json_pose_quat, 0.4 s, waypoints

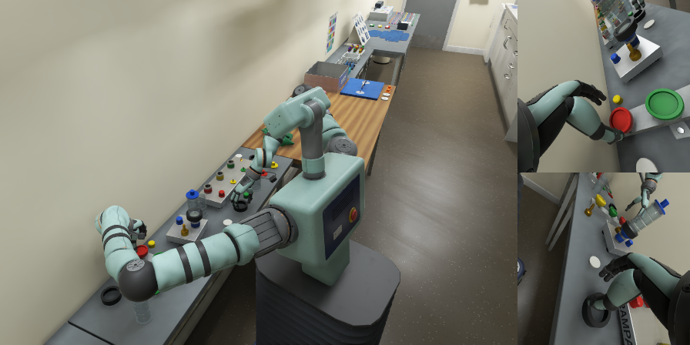R 398 -80 855, 1 0 -100, 37 93 0, 40, tips 13 13 104, 18 65 105, 4 66 105. L 514 325 888, 0 -1 -100, -54 84 -1, 62, tips 13 -2 104, 18 -77 105, 3 -77 105. Base. Camera -326 794 1764, 49 -67 -56, -80 -60 2
{"right": {"position": [0.398, -0.080, 0.855], "rotation": [0.003, 0.186, 0.983, 0.000], "gripper": 0.040, "thumb": [0.013, 0.013, 0.104], "index": [0.018, 0.065, 0.105], "middle": [0.004, 0.066, 0.105]}, "left": {"position": [0.514, 0.325, 0.888], "rotation": [0.000, -0.282, 0.959, -0.003], "gripper": 0.062, "thumb": [0.013, -0.002, 0.104], "index": [0.018, -0.077, 0.105], "middle": [0.003, -0.077, 0.105]}, "base": [0.000, 0.000, 0.000]}

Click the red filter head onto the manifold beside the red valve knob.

{"right": {"rotation": [0.002, 0.186, 0.983, 0.000], "thumb": [0.012, 0.013, 0.104], "middle": [0.004, 0.065, 0.105]}, "left": {"position": [0.515, 0.326, 0.864], "rotation": [-0.001, -0.282, 0.959, 0.001], "index": [0.018, -0.076, 0.105], "middle": [0.003, -0.078, 0.105]}}
